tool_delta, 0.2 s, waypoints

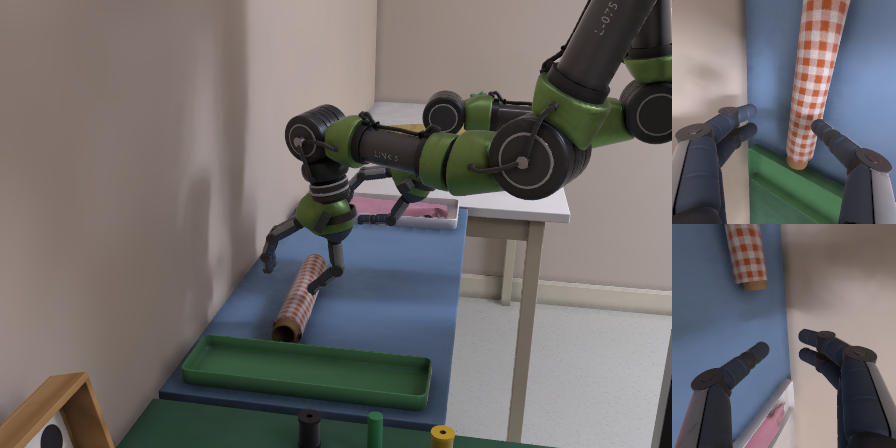R 46 468 1370, -83 54 13, -54 -84 9, 32, tips 0 -25 145, 12 24 147, -12 24 146. L -63 505 1144, -45 89 8, 88 46 -14, 60, tips 0 39 145, 12 -38 147, -12 -37 147. Base. Camera 1365, 0 34 94, 100 -1 0

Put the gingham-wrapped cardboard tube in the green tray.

R499500499500500500501t500500500i500501500m500500500 L518515501478500500501t500500500i500500500m500500500 B500500500
